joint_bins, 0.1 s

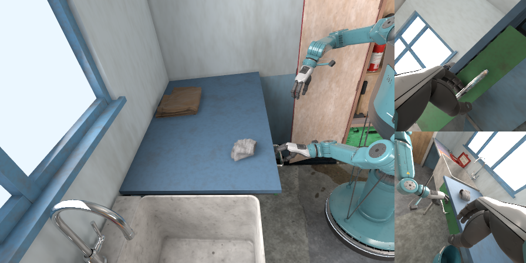R joints 49 62 -49 129 63 -58 15, 428 -181 983, 7 8 -99, 70 70 11, 42, tips 15 18 124, 21 75 125, 4 76 126. L joints 46 12 -97 68 -47 -71 119, 552 45 774, 71 0 -70, -70 0 -71, 36, tips 15 -21 125, 21 -72 126, 5 -71 125. Torso joints 328. Base. Camera 699 892 1634, 21 -77 -61, -98 -13 -17

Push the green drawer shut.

128 128 128 128 128 128 128 113 128 128 128 128 128 128 128 128 128 128 128 128 128 128 128 128 101 128 129 128 128 127 128 127 126 128 128 128 128 128
